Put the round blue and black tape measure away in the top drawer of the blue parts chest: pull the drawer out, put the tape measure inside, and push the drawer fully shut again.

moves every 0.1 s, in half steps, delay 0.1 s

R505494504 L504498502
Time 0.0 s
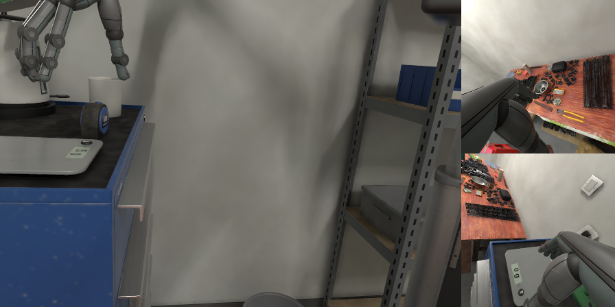C516 R445511387500600500442500418114t518487647i525624648m505625649r485625645l467623622e473402473 L573511204500600500558500582115t518513647i525376648m505376649r485375645l467377622e642507267

R510502507498498504500t500503501i500496501m500496500r500496500l500497501
R521512512495492506500t500507501i500493501m500493500r500493500l500495503
R537530521492486514500t500510501i500490501m500490500r500490500l500493504
R552546530487482520500t500511500i500490500m500489500r500489500l500494503
R564556533484480526500t500511500i500490500m500489500r500489500l501494503
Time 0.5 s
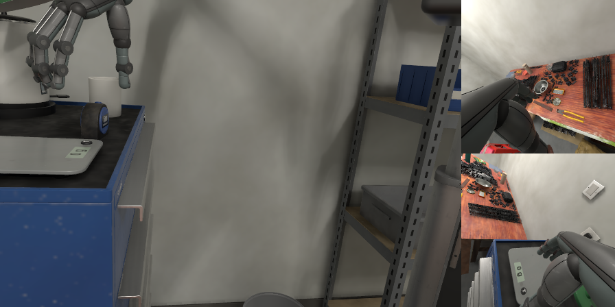C516 R449516389494600496448493415098t518498648i525613650m505614649r485615645l467615626e476412481 L573511204500600500558500582115t518513647i525376648m505376649r485375645l467377622e642507267

R569556537484480530500t500510500i500490500m500489500r500489500l500494502
R570550540487482534500t500510500i500490500m500489500r500489500l500494502
R571548543488482536500t500511500i500490500m500489500r500489500l500492502 L503500499
R567544550494484543500t500510500i500490500m500489500r500489500l500491501
R568542559500486548500t500510500i500490500m500489500r500489500l500490501
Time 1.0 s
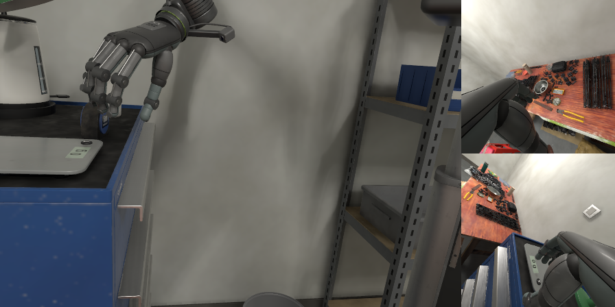C516 R462528396471594484464474410066t518514648i525597650m505597649r485597645l467603630e496441502 L573511205500600500558500582115t518513647i525376648m505376649r485375645l467377622e642507267

R565538569507486553500t500509500i500490500m500494500r500495500l500489500
R563538585515488559500t500508500i500495500m500495500r500495500l500495500
R556540600526488564500t500502500i500496500m500496500r500496500l500496500
R549542610538490567500t500503500l500496500
R542544617548494568500t500503499i500496499m500499500
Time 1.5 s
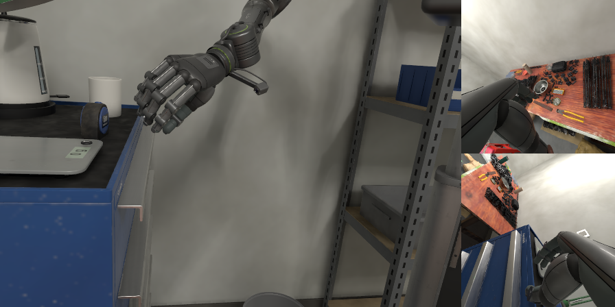C516 R472536415434575490485475404047t518523648i525588650m505588649r485588645l467593630e533460517 L573511205500600500558500582115t518513647i525376648m505376649r485375645l467377622e642507267

R536546619557496567500t500501500i500500499r500501500l500498500
R532546620563498564500m500499500r500501500
R528544618568498559500t500499500m500499500r499500500
R523544614569500555500r500499500
R518544611571502552500
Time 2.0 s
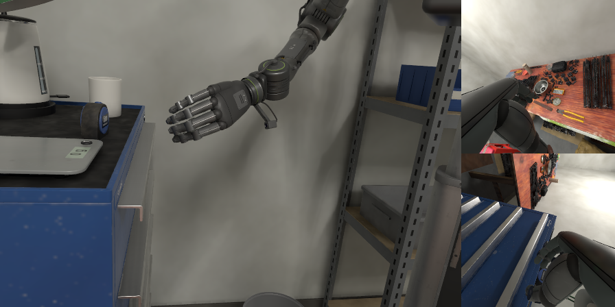C516 R477544440408536514491514401045t518524648i525587649m505587649r485588645l467591630e568471517 L573511204500600500558500582115t518513647i525376648m505376649r485375645l467377622e642507267

R513546607574502551500
R509546603575504547500
R504546598575506547500
R499544594575506547500
R497542591575506547500
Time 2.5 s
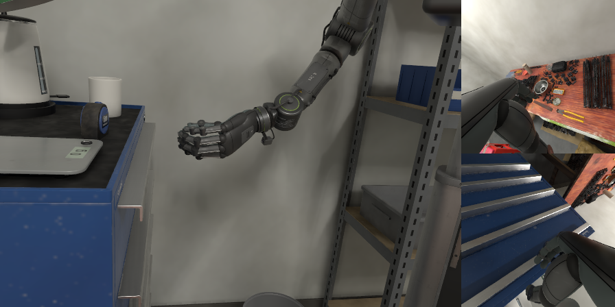C516 R478551462403490523475557422045t518524648i525587649m505587649r485588645l467591630e582481510 L573511204500600500558500582115t518513647i525376648m505376649r485375645l467377622e642507267

R494540587576506545500
R491538584576506545500
R485534577575504547500
R480530570574502546500
R473524556566502543500
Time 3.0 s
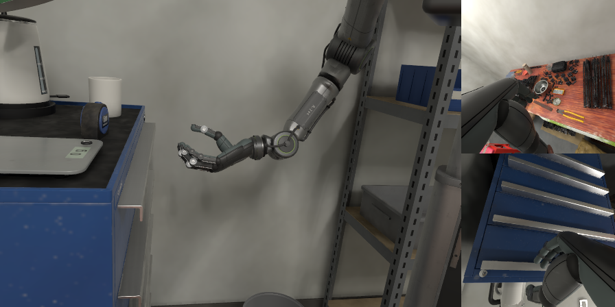C516 R476557479415449508450578462045t518524648i525587649m505587649r485588645l467591630e579494502 L573511204500600500558500582115t518513647i525376648m505376649r485375645l467377622e642507267

R467516540556502541500
R463508523544502535500
R464504512533502528500
R473500506520502518500
hold
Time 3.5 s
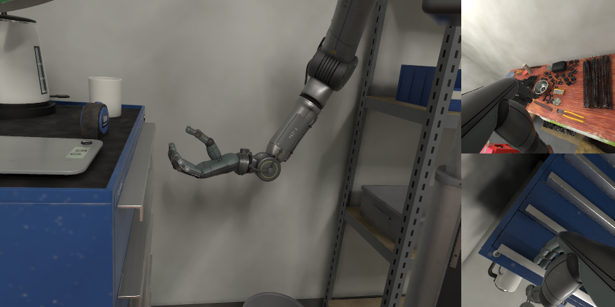C516 R470559483429431488432572486045t518524648i525587649m505587649r485588645l467591630e567504494 L572511204500600500558500582115t518513647i525376648m505376649r485375645l467377622e642507267

R497496501503502503500
R500496500
hold
hold
hold
hold
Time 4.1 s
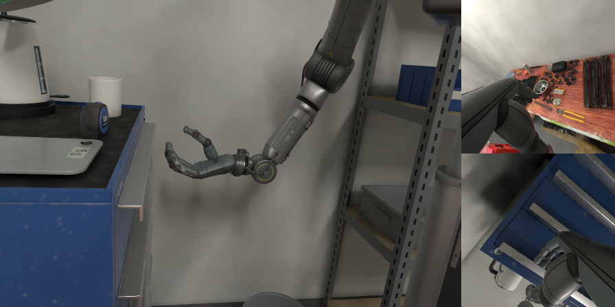C516 R469559483430430488431571488045t518524648i525587649m505587649r485588645l467591630e566505494 L573511204500600500558500582115t518513647i525376648m505376649r485375645l467377622e642507267

R504498502
hold
hold
R504498502
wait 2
R484498493499502502500
R463500485
R443498481
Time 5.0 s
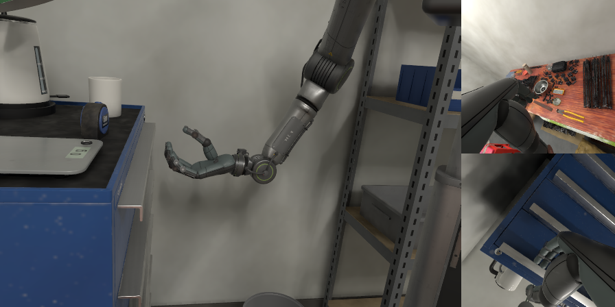C516 R467559482430429488430571488045t518524648i525587649m505587649r485588645l467591630e565506493 L573511205500600500558500582115t518513647i525376648m505376649r485375645l467377622e642507267

R435496484
R442490487
R458484492
R476476496
R487468499
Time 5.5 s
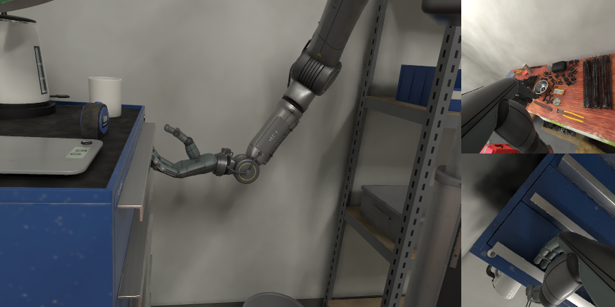C516 R456557479430429489430570488045t518524648i525587649m505587649r485588645l467591630e557506493 L572511205500600500558500582115t518513647i525376648m505376649r485375645l467377622e642507267

R498470499
R504472500
R514480504
R522488505
R532494506
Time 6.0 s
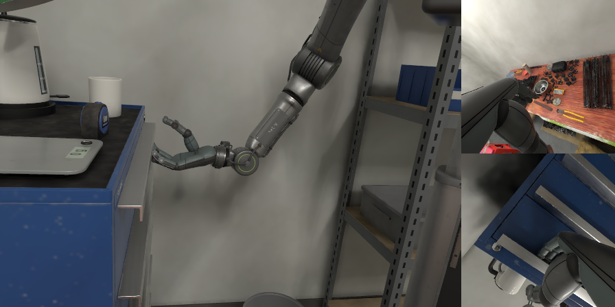C516 R456553480430429489430571488046t518524648i525588649m505587649r485588645l467593630e559502496 L573511204500600500558500582115t518513647i525376648m505376649r485375645l467377622e642507267

R543496506l501497500
R559498509i500497500
R576500512i500494500r500496499l500495500
R602500517i500491500r500494498l500494500
R618498520i500491499m500497499r500494498l500494500 L511496500
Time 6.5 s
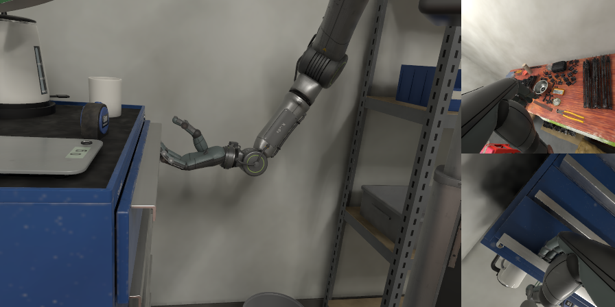C516 R466553481431429489430570489047t518524648i525590650m505588649r485590645l467592630e567501497 L572511205500600500558500582115t518513647i525376648m505376649r485375645l467377622e642507267

R623498520i499492499r500495499
R620498521l500495500 L503498499
R620496521m500501500r500496499 L500500500
R621496519
R613496518
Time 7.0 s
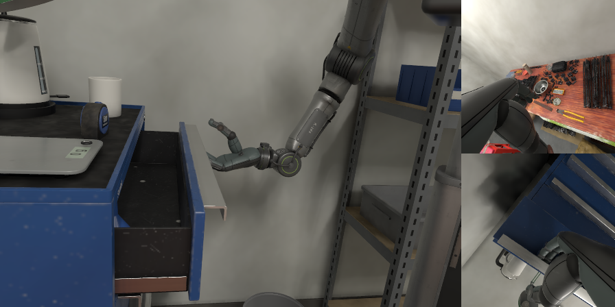C516 R490553485430429489430571489045t518524648i525587649m505587649r485587644l467590630e584497498 L572511205500600500558500582115t518513647i525376648m505376649r485375645l467377622e642507267

R600496516
R578496511r500498500l501497500
R558496508
R535496505r500499500
hold
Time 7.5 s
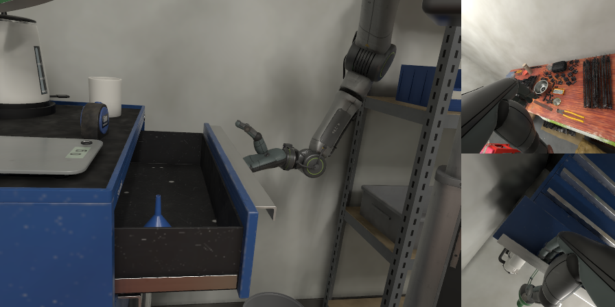C516 R505553488430429488430571489045t518524648i525586649m505587649r485587645l468590630e594495496 L573511205500600500558500582115t518513647i525376648m505376649r485375645l467377622e642507267

Rl500497501
Ri501497499r500499500
hold
Ri500497500l500497500
R504502500t500496500i500502500m500504500r500504500l500502500
R502516501t500493500i500506500m500507500r500508500l500505500
R508524501t500492500i500509500m500508500r500510499l500506500
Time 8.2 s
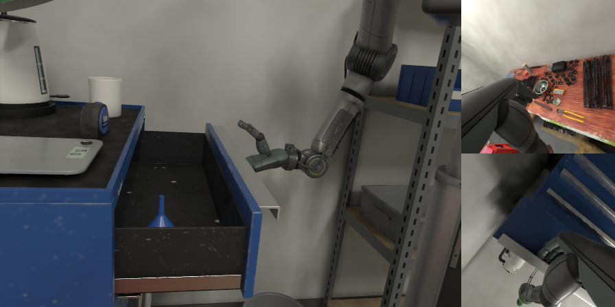C516 R506553488431429488430571489048t518522648i525588649m505589649r485589645l468591630e594496496 L573511205500600500558500582115t518513647i525376648m505376649r485375645l467377622e642507267

R518528504m500505500r500507500l499507500
R532520506r500502500
R542512508496500498500
R556498508488502497500
R573482509476504496500
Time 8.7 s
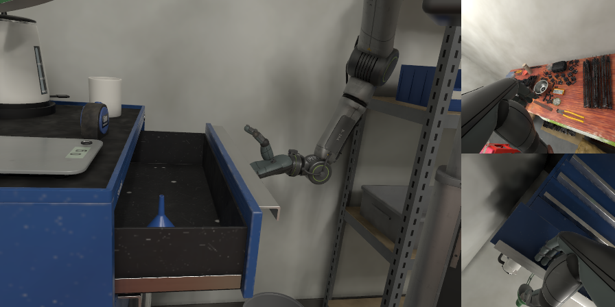C516 R511558489430429489430571488062t518516648i525596649m505596649r485597645l467599630e597498493 L573511204500600500558500582115t518513647i525376648m505376649r485375645l467377622e642507267

R574456502456506500500
R558426498439508508500
R527406488426510517500
R496398480421510524500
R465402471418510527500
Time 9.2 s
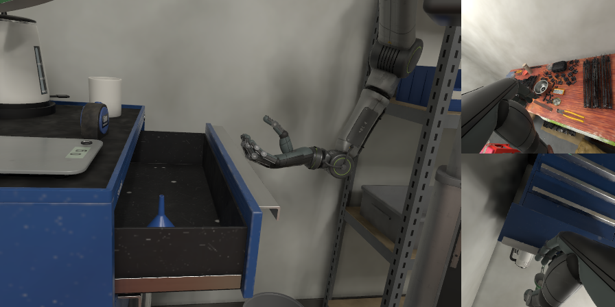C516 R522545489433429520427559467062t518516648i525596649m505596649r485596645l467599630e611489492 L573511204500600500558500582115t518513647i525376648m505376649r485375645l467377622e642507267

R438410463417512524500
R416420453417510520500
R398430443415508514500
R389440435414506510500
R383448430412502504500
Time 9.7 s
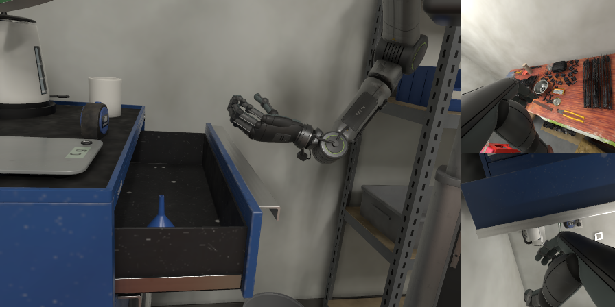C516 R508528483447446565417521449062t518516648i525596649m505596649r485596645l467599630e607491493 L573511204500600500558500582115t518513647i525376648m505376649r485375645l467377622e642507267

R381454423412498500500
R382458416414494496500
R382462407414492492500
R382466401415490490500
R381470394417490489500
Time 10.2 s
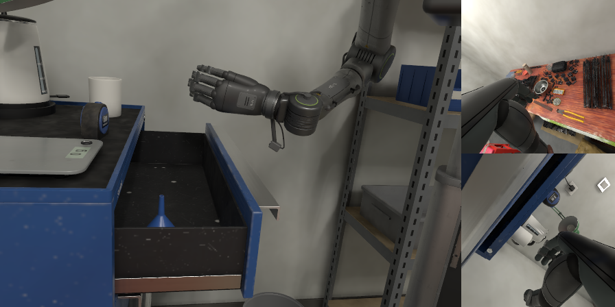C516 R483522467446496584417487446062t518516648i525596649m505596649r485596645l467599630e583498497 L573511204500600500558500582115t518513647i525376648m505376649r485375645l467377622e642507267

R384474388420490488500
R386476383423492485500
R389478380428494481500
R394478380432496476500
R400478381435498473500
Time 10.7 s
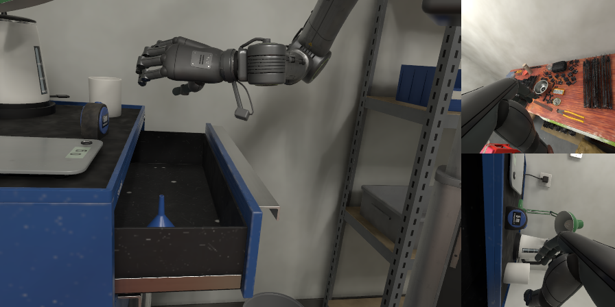C516 R458520443445547569417467455062t518516648i525596649m505596649r485596645l467599630e536497497 L573511204500600500558500582115t518513647i525376648m505376649r485375645l467377622e642507267

R410478387441502469500
R423478402448506465500
R435478416453510463500
R449480438460514462500
R464484458464518462500
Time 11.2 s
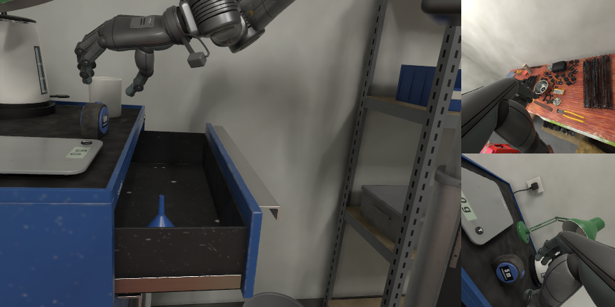C516 R440518420462581544408472471062t518516648i525596649m505596649r485596645l467599630e495475489 L572511204500600500558500582115t518513647i525376648m505376649r485375645l467377622e642507267

R481490478473520464500
R494494495481520469500
R501496503488514479500
hold
hold
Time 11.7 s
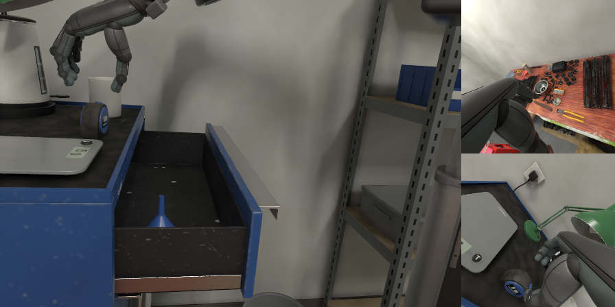C516 R437517416486593533402490486062t518516648i525596649m505596649r485596645l467599630e483454487 L573511205500600500558500582115t518513647i525376648m505376649r485375645l467377622e642507267

hold
hold
R502514505t500504500i500497500m500498500r500498500l500499500
R501532507t500506500i500495500m500495500r500495500l500497500
R500548511r500495500
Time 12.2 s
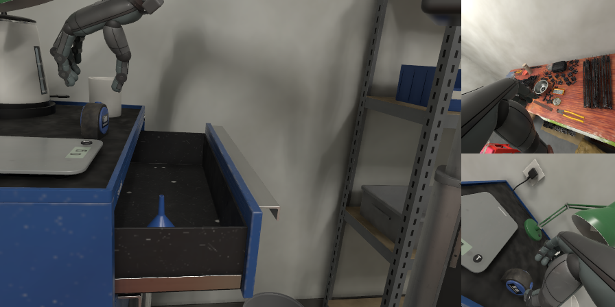C516 R437518416487593533401491487060t518517648i525595649m505595649r485596645l467598630e484457487 L573511204500600500558500582115t518513647i525376648m505376649r485375645l467377622e642507267

R500554511t500504500i500495500m500495500r500495500l500497500
R500556511t500503500i500495500m500495500r500495500l500497500
R500554511t500503500i500495500m500495500r500495500l500497500
R500548509t500503500i500495500m500495500r500495500l500497500
R501538507t500503500i500495500m500495500r500495500l500497500
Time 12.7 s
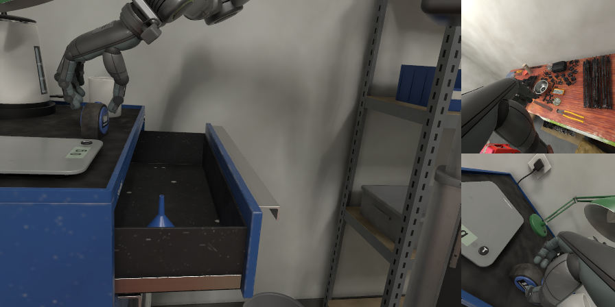C516 R436530418487594533401491487045t518523648i525587649m505587649r485587645l467593630e492472488 L573511205500600500558500582115t518513647i525376648m505376649r485375645l467377622e642507267

R502524505t500504500i500495500m500495500r500495500l500497500
Ri500495500m500495500r500495500l500496500
Rt500504500i500495500m500495500r500495500l500496500
Rt500504500i500495500m500495500r500495500l500496500
Rt500504500i500499500m500495500r500495500l500496500
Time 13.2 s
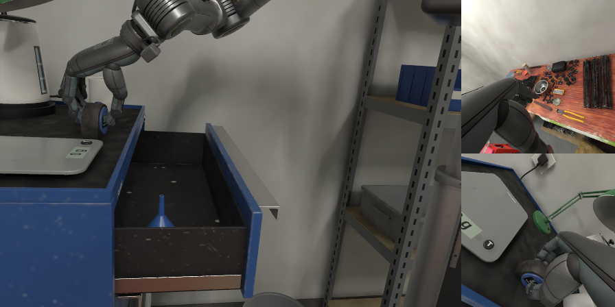C516 R436535419487593533401491487033t518528648i525579649m505579649r485580645l467588630e494475488 L573511204500600500558500582115t518513647i525376648m505376649r485375645l467377622e642507267

Rt500504500m500495500r500495500l500496500
Rt499500500i500499500m499500500r500495500l500495500
Rt500510498i499493499m500498499r500496500l500493500
Rt501520495i499488497m500495498r500497499l500491500
R504496502t502527491i499486495m501493497r500496499
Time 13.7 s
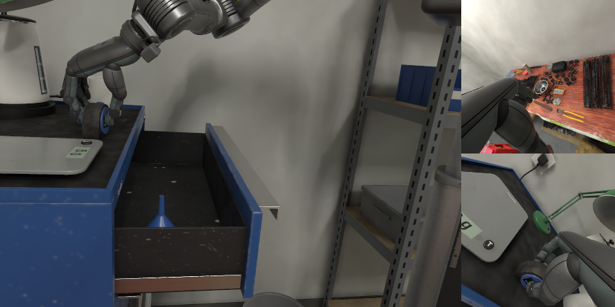C516 R436535419487593533401491487029t518530648i525577650m504576649r485574645l467580630e494475488 L573511205500600500558500582115t518513647i525376648m505376649r485375645l467377622e642507267

R506490501t502526492
R508480501t501526492i500484495m501492497r501496499l500497500
R513464501m500492497r501496498
R518450504
R521442503r500496499
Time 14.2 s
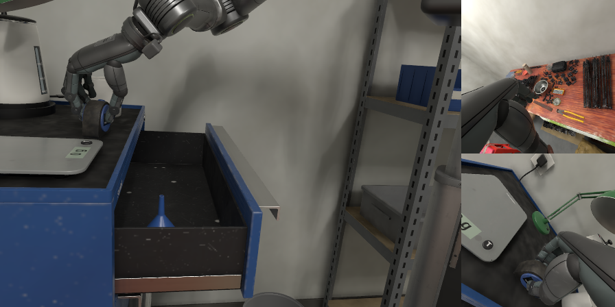C516 R437532419487594533401491487026t519532648i525577649m505575649r485573645l467573630e492470489 L572511205500600500558500582115t518513647i525376648m505376649r485375645l467377622e642507267

R521442503r500497499
R514458502
R510476502
hold
hold
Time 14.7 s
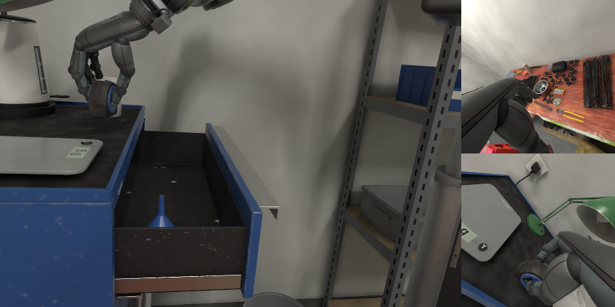C516 R440523419486594533401490486026t519532648i525577649m505575649r485573645l467573630e487458490 L573511204500600500558500582115t518513647i525376648m505376649r485375645l467377622e642507267

hold
Rt499527492
hold
hold
R504494500
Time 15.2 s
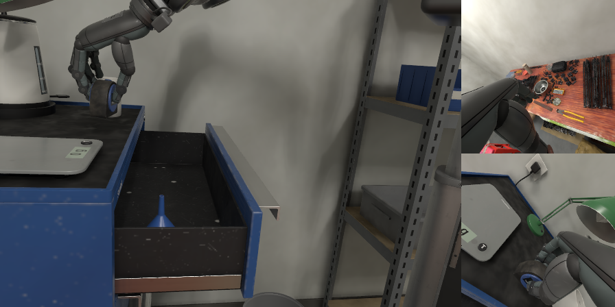C516 R440523419487594533401491487026t519532648i525576649m505575649r485573645l467573630e487458490 L573511205500600500558500582115t518513647i525376648m505376649r485375645l467377622e642507267

hold
hold
R511496509500508511500
R521498522501518522500
R541504556503528532500
R558506585506534536500
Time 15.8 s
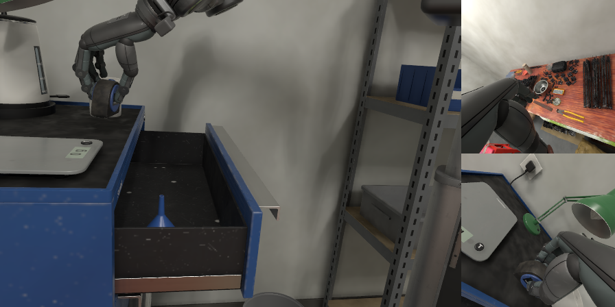C516 R442523423480592534402481494026t519532648i525576649m505575649r485573645l467573630e492467491 L572511204500600500558500582115t518513647i525376648m505376649r485375645l467377622e642507267

R570508608507536534500
R578508614507534527500
R582512611507530519500
R584522606504528511500
R577544596501528498500
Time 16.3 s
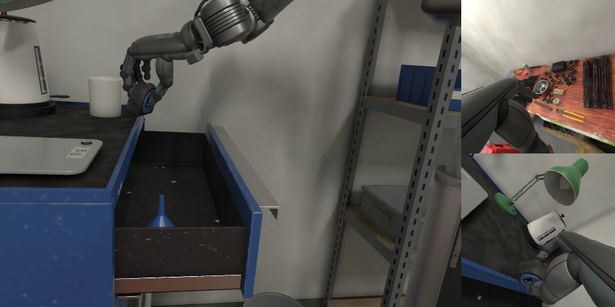C516 R457526446473586543408464516026t519531648i525576649m505575649r485573645l467573630e514477502 L573511205500600500558500582115t518513647i525376648m505376649r485375645l467377622e642507267

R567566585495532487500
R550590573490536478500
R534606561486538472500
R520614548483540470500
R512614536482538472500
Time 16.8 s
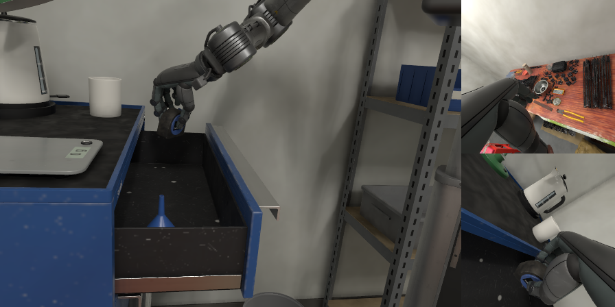C516 R468546461497591541411479541026t519531648i525576649m505575649r485573645l467573630e523478505 L573511205500600500558500582115t518513647i525376648m505376649r485375645l467377622e642507267

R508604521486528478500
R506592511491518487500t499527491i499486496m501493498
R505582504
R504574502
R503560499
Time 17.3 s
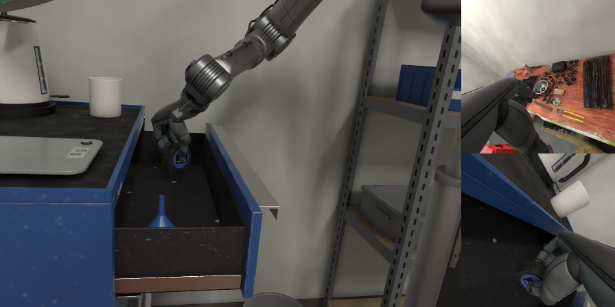C516 R469566463512593534416491554026t518532648i525577649m505575649r485574645l467573630e528489501 L573511205500600500558500582115t518513647i525376648m505376649r485375645l467377622e642507267

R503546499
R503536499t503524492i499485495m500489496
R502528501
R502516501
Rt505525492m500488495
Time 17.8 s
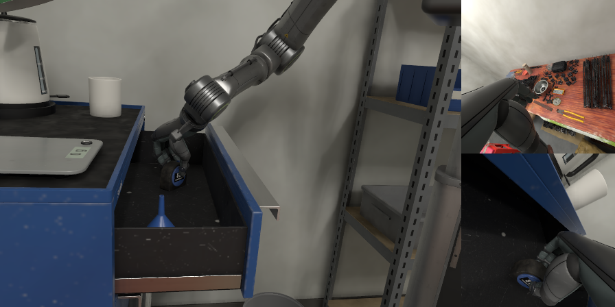C516 R469574463511593534416491553026t515533647i525576649m505578650r485570644l467573630e533496497 L573511205500600500558500582115t518513647i525376648m505376649r485375645l467377622e642507267

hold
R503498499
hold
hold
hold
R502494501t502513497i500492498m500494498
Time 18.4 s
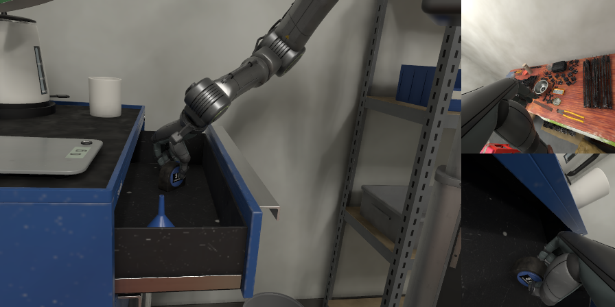C516 R469575463511593534416491553026t516533647i525577649m504577650r485570644l467573630e533496497 L573511205500600500558500582115t518513647i525376648m505376649r485375645l467377622e642507267

R502490501t501500500i500499500m500499500
R502484501t500499500i500501500m500501500r500501500l500501500
R502478501
R504462502t499500500i500501500m500502500r500502500l500502500
R504446500i500501500r500502500l500502500
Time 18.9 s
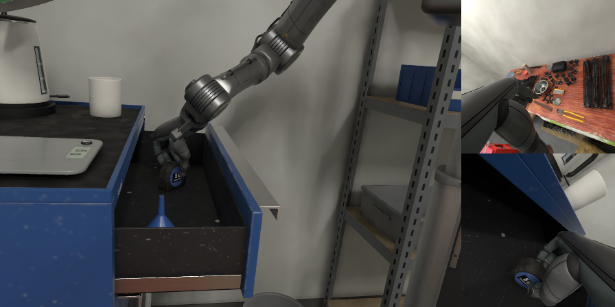C516 R469572463511593534416491553031t517530648i525579650m504579650r485571644l468574630e531493498 L573511205500600500558500582115t518513647i525376648m505376649r485375645l467377622e642507267

R504430500501498503500t500496500i500505500m500505500r500506500l500506500
R508420501503498508500t501493499i500508499m500508499r500512501l500510500
R521404507511494525500t501491500i500510500m500510499r500513501l500513500
R540390514517492540500t501493500i500508500m500508499r500514501l500513500
R568386524522494549500i500505500l500510500
